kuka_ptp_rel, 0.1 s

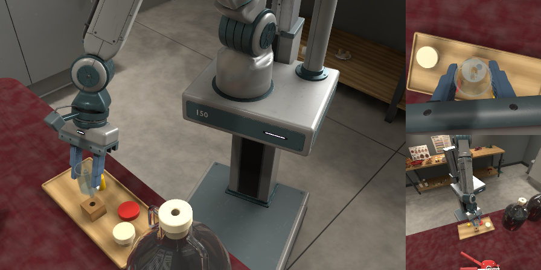R joints 13 26 -12 123 46 17 116, 515 -165 135, 35 -1 -94, -3 -100 0, 41. Torso joints 487. Camera 942 305 754, -68 -33 -65, -43 90 0

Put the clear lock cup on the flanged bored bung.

PTP_REL {A1 -3.42, A2 -2.10, A3 -2.71, A4 -1.35, A5 -3.80, A6 3.63, A7 3.42}
GRIP(32.9)
